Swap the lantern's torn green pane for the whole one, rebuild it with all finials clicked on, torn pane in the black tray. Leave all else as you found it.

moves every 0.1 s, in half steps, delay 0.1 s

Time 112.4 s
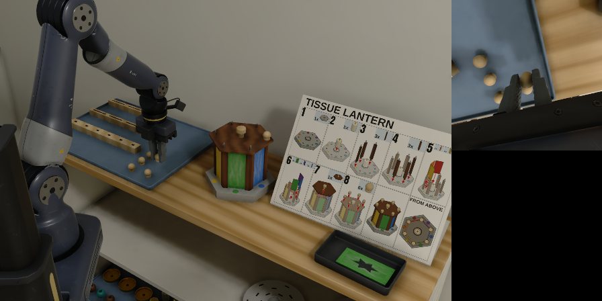C532 R455693555500600500583500444019e419575505

R559416473
R559416473
R561416474
R564420472
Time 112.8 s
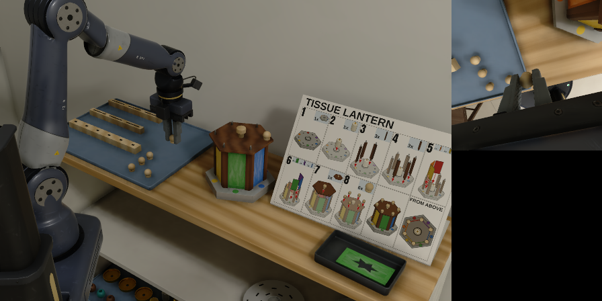C532 R466676551500600500583500444019e417573498

R576436468
R585452465
R593472461
R596488458498500499500
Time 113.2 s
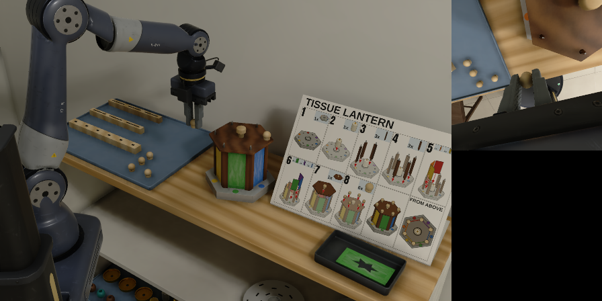C532 R485661543500600500583500444019e423574495

R598500458
R598500458
R595502459
R583504464
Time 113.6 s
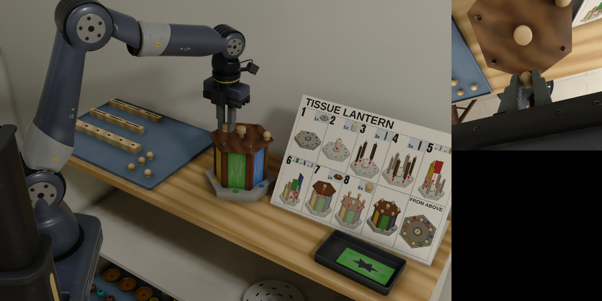C532 R504661535499600500583500444019e433578496

R556514476
R527522488
R508514496
R500504500
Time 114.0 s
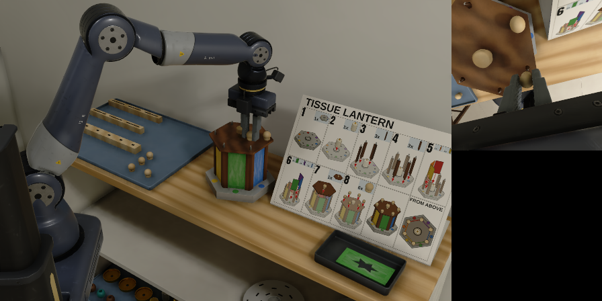C532 R517664529500600500583500444019e443583497

hold
hold
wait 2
R496498501
hold
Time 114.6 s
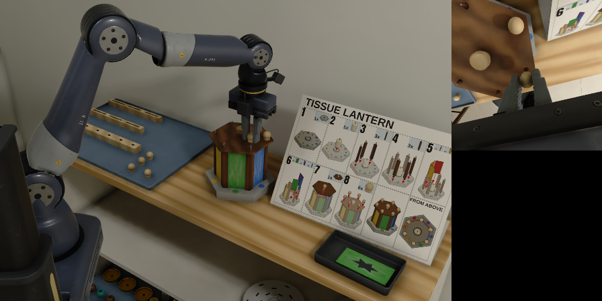C532 R517664529500600500583500444019e442582497

hold
hold
R500512500
R501524498
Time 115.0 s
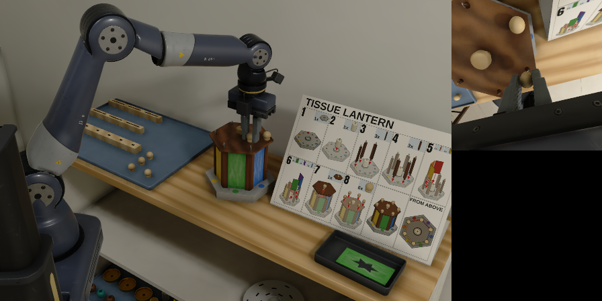C532 R517665529500600500583500444019e443583497

R499528497
R498522499
R500520500
R500518500
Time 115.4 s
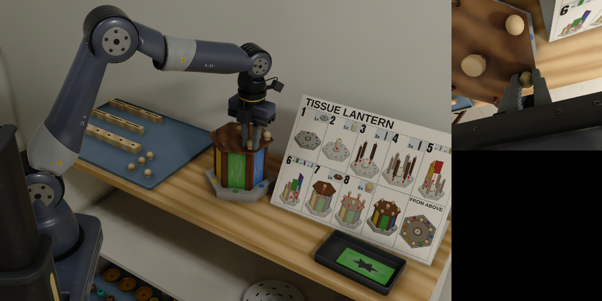C532 R517670529500600500583500444019e444583497

R498516499
R498518499
R498512499
R498504499
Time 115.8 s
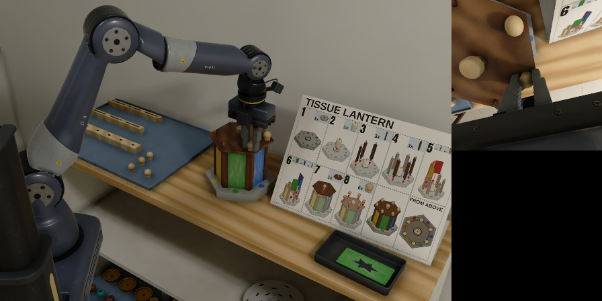C532 R517671529501600500583500444019e444583497

R498496499
R498490499
hold
R498494499
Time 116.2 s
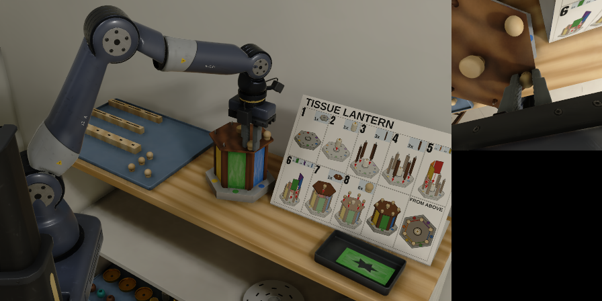C532 R517670529500600500583500444019e444583497

hold
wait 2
R498504499
R498508499500500500517
R498506499
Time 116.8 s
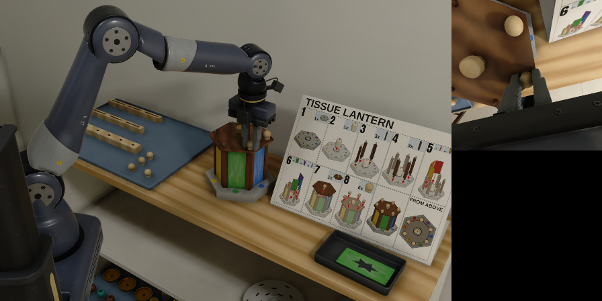C532 R517671529500600500583500444021e444583497

hold
hold
hold
hold
R498486499
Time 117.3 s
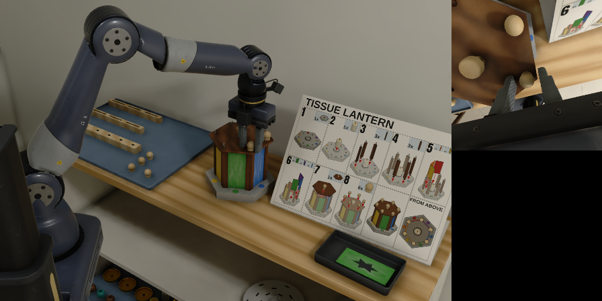C532 R517671529500600500583500444036e444584497

R493470502
R475456506500500500503
R451452514
R426468520
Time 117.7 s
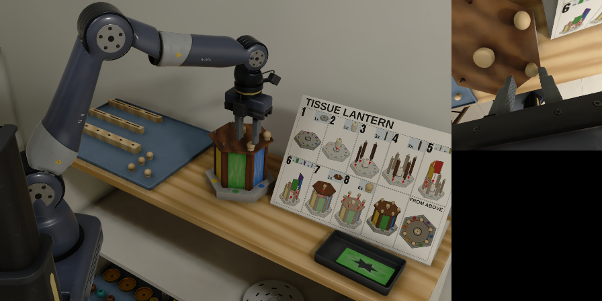C532 R512663531500600500583500444039e438580496

R405488526
R398498528
R396500527
R398508528
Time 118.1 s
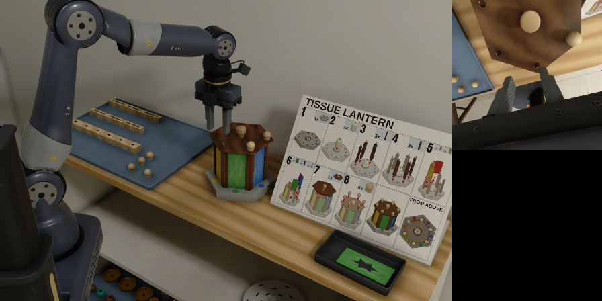C532 R491661537500600499583499444039e424574494

R403520527
R409540527
R417556523
R424568521
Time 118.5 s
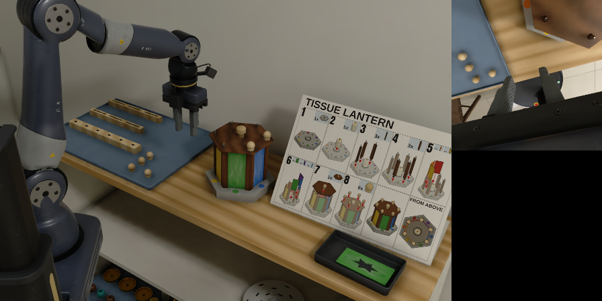C532 R471670542500600499583499444039e415571493

R431572519
R432576520
R431576519
R433574518
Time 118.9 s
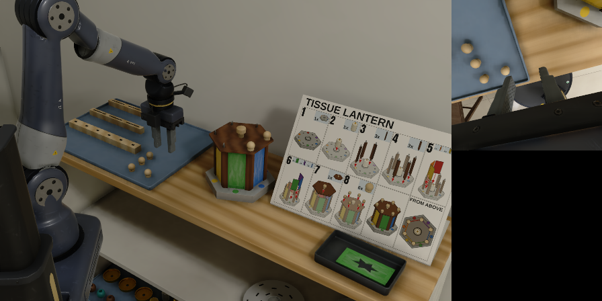C532 R455686547500600499583499444039e415572498

R439568518
R456548513
R472530508
R487514502
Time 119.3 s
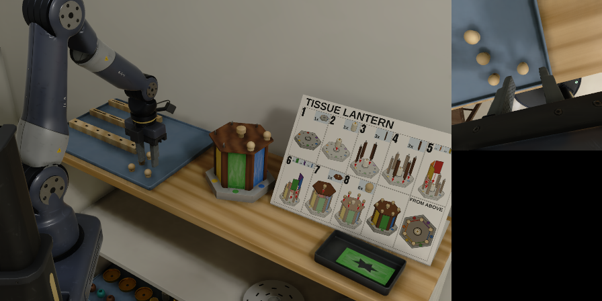C532 R445697550501600499583499444039e415574504

R496504499502500501500
hold
R500498500
hold
hold
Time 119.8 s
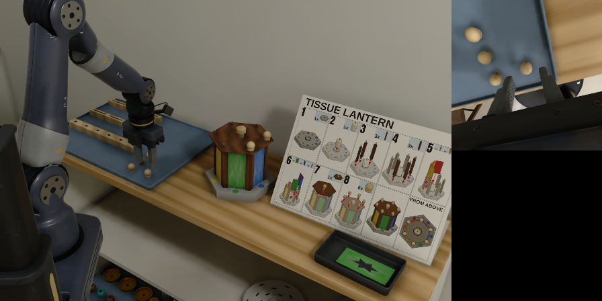C532 R445698550500600500583500444039e415574504

R503500499
hold
hold
hold
R500516500
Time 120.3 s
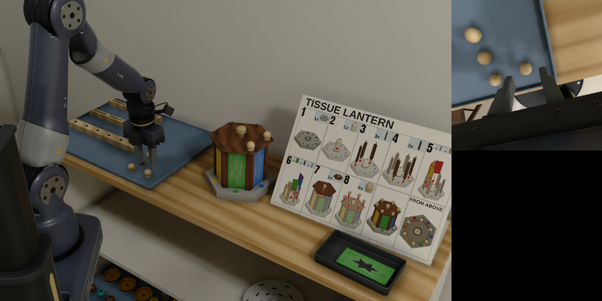C532 R445698550500600500583500444039e415574504

R501534503
R501542503499500502500
R501538503
R502522501
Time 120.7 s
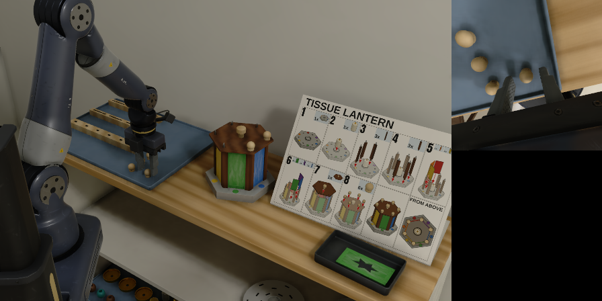C532 R445706550499600499583500444039e420577511

R500506500
hold
R500500500500498500461
hold
hold
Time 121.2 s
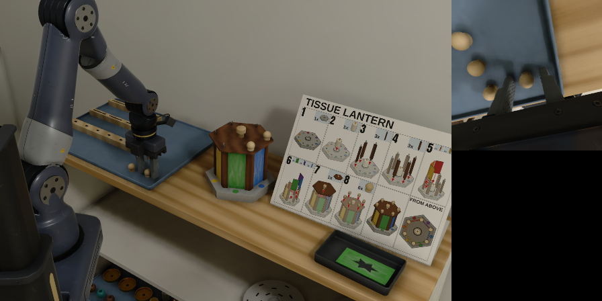C532 R445707550499600500583500445032e420578511

hold
hold
hold
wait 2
R501482498
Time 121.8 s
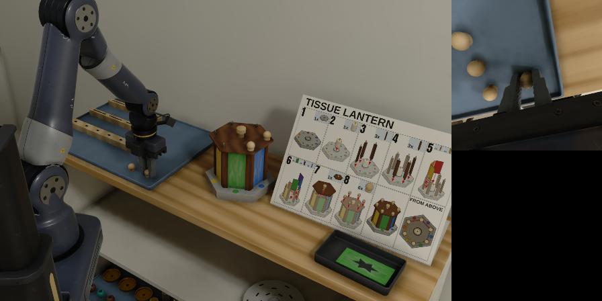C532 R445707550499600500583500445019e420578511

R504464499
R520440502
R539422504
R555414505
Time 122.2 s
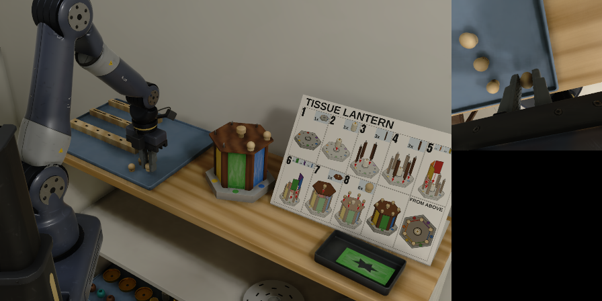C532 R447699551499600500583500445019e418575506

R567414507
R573414507
R572418506
R573418507501502498500
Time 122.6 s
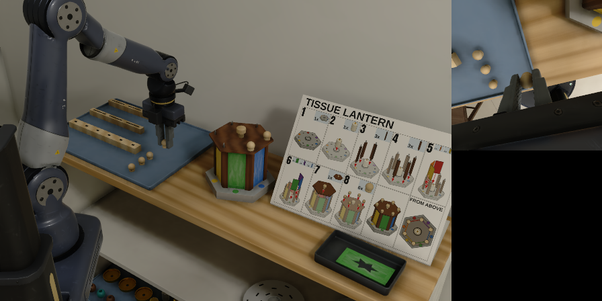C532 R463678552499600500583501445019e418573499

R575424508
R585436511
R595452512498500499500
R603474513
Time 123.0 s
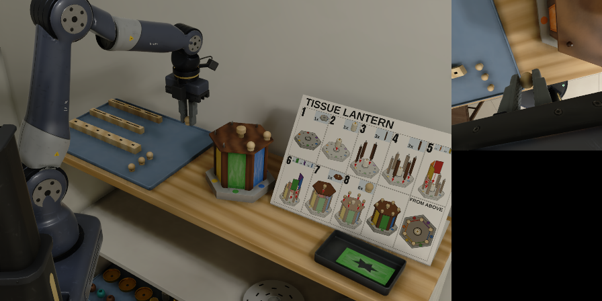C532 R478664554500600500583501444019e422574500

R608490512
R610498513
R608500512
R603502513
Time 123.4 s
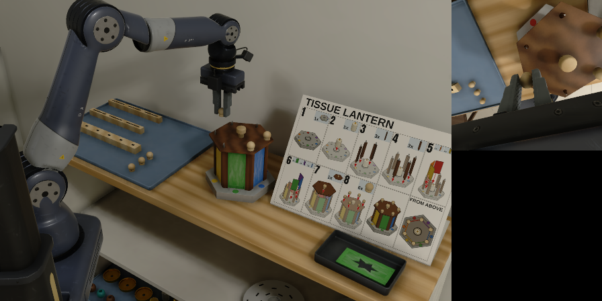C532 R504660557499600500583500444019e441586509

R595504512
R565514507
R530522504
R508514501501500496500
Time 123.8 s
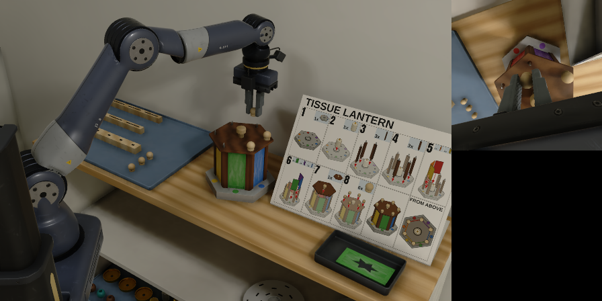C532 R521662559499600499583501444019e451595513

hold
R498498499
hold
hold
hold
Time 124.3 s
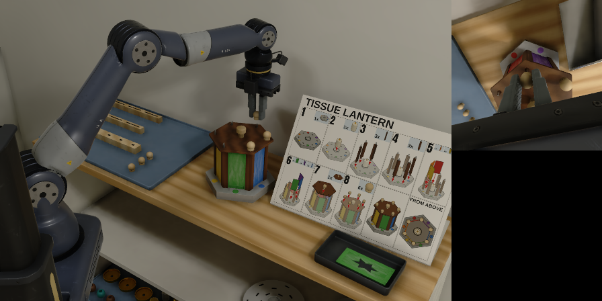C532 R522664559501600500583499444019e452596513

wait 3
R499510497499500502500
R499522496
R499526497
R498522499
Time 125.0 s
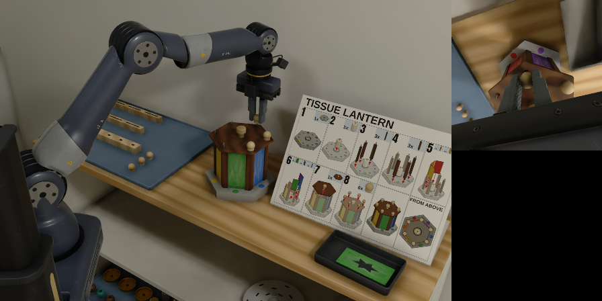C532 R522668559500600500583500444019e453596513

R498520499
R499518497
R499514497
R498516499
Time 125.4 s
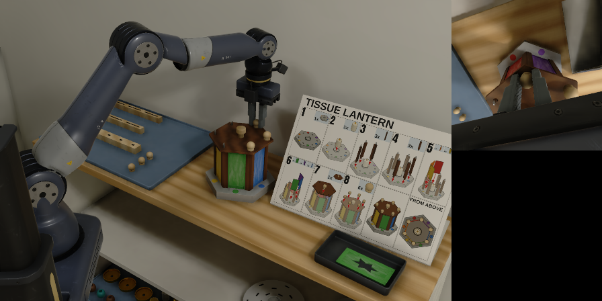C532 R522670559500600500583500444019e453597513

R498510499
R498504499
R499494497
R499488497
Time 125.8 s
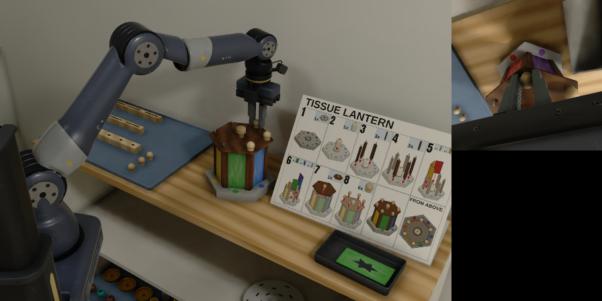C532 R522670559500600500583500444019e453597513

hold
hold
hold
R498502499
R498506499498500499517
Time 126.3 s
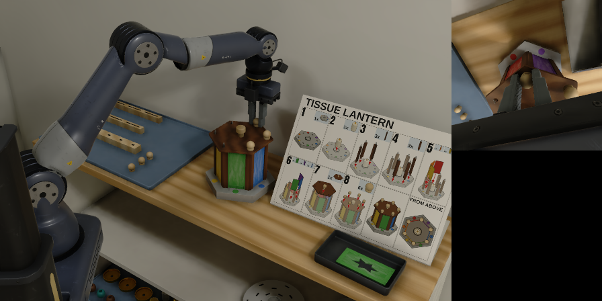C532 R522669559500600500583500444019e453597513

R498506499
hold
hold
hold
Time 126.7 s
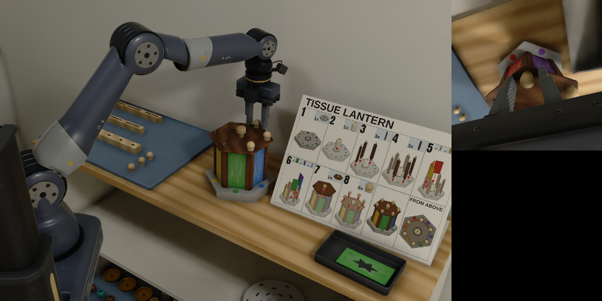C532 R522671559500600499583500444036e453597514

hold
R499484497
R494468498
R473454504502500501503
R446452510
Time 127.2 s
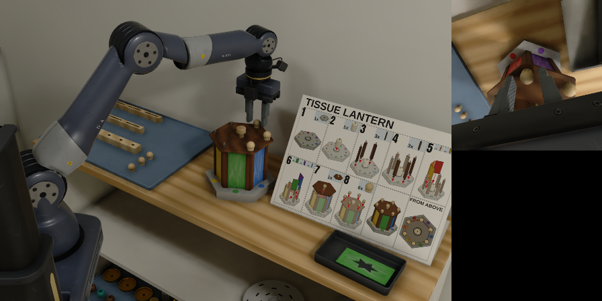C532 R522667559500600499583500444036e452596513

R417468515
R399488520
R393500520
R395504520
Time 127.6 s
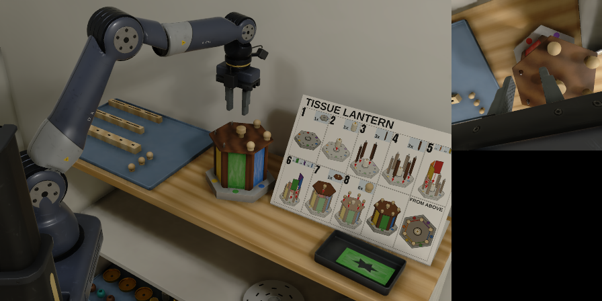C532 R506661562500600500583500444039e441587511

R395514520
R400528518
R406546518
R412558518
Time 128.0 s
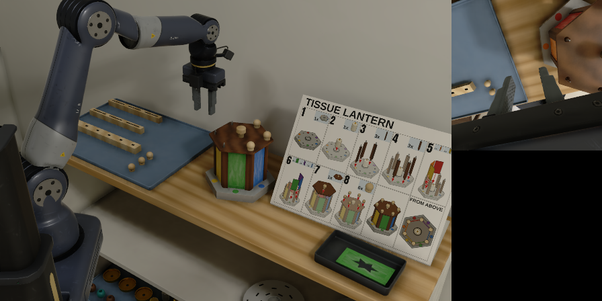C532 R481666567500600500583500444039e426579509

R417566515
R422570514
R420572514
R422570514
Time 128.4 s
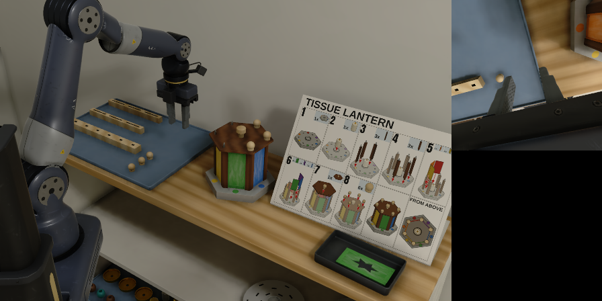C532 R465679570500600499583500444039e422578511

R424566515
R431562513
R446548510
R467528506
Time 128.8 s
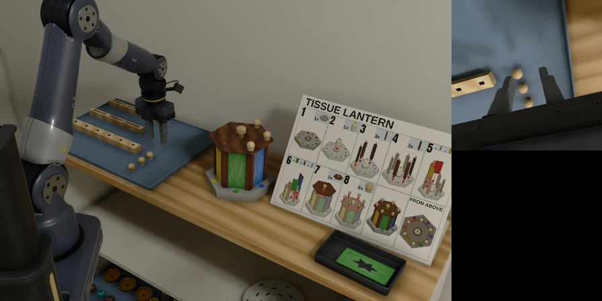C532 R447695574500600499583500444039e418581518

R485512501
R496502501
hold
hold
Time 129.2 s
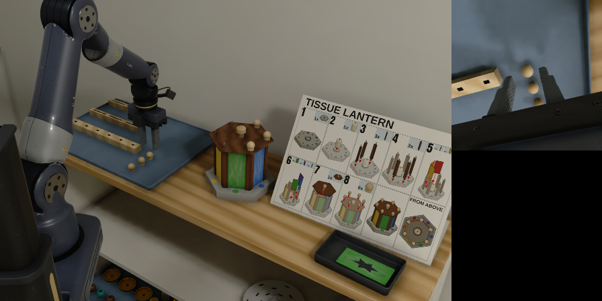C532 R444698575500600500583500444039e418581519

R501500498
hold
R499502497
R497510495
R498522493
R499536496
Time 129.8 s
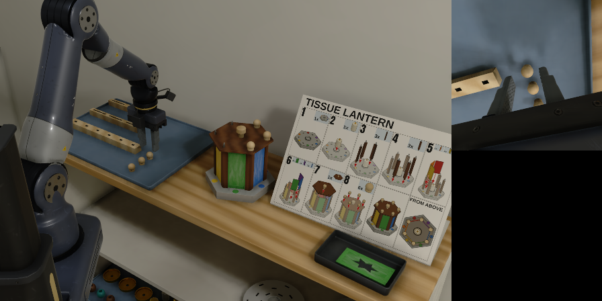C532 R444699574500600499583500444039e418581519

R501538498503498499500
R500530500
R498516499500500500500
hold
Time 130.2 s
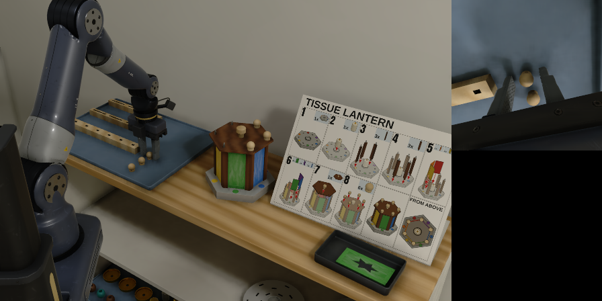C532 R444707574500600500583500445039e420584524

hold
R501498498500500500461
hold
hold
hold
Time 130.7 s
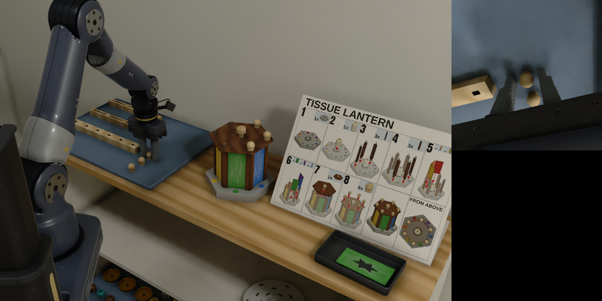C532 R444707574500600500583500445025e420584524

hold
hold
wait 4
R503500499
hold
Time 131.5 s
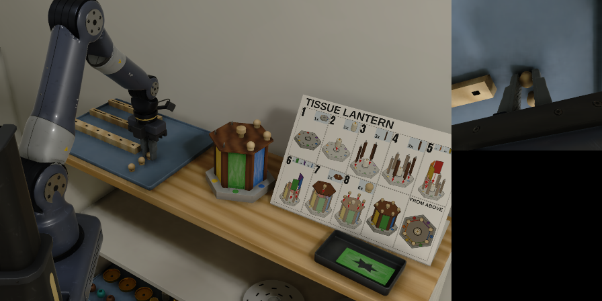C532 R444707574500600500583500445019e420584524

hold
hold
R501486498
R503470497
R514448488
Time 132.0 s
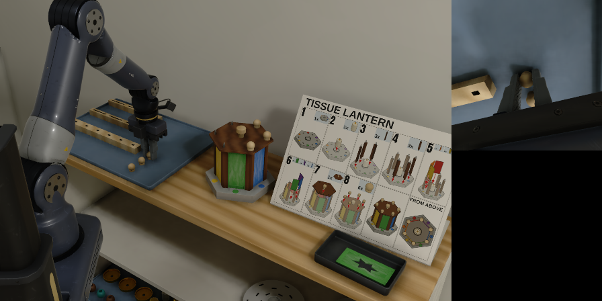C532 R444705574500600500583500445019e419583522

R528432478
R545426466
R556430457
R561430455
